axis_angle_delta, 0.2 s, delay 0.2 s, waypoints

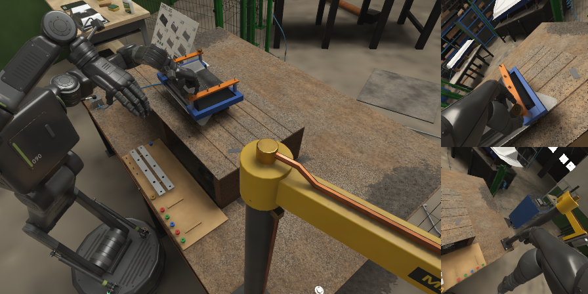R 431 71 639, 0 0 -100, 100 0 0, 96, tips 15 -12 123, 21 106 124, 4 106 125, -13 107 122, -28 104 102. L 406 459 397, 0 0 -100, -67 -74 0, 17, tips 15 -25 124, 14 -70 125, 6 -44 70, -10 -42 62, -21 -40 55. Base. Camera 885 -399 1090, -27 63 -73, 94 33 -5

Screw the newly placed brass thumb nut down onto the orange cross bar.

right position: 0.0 0.0 0.0; rotation: 0.77 -0.64 -0.02 0.2
left position: 0.0 0.0 0.1; rotation: -0.67 -0.74 0.03 0.5; gripper: 0.0; thumb: -0.1 -1.1 -0.2; index: 0.2 1.2 -0.2; middle: 0.0 0.0 0.0; ring: 0.0 0.0 -0.1; little: 0.0 0.0 0.0
base: 0.0 0.0 0.0
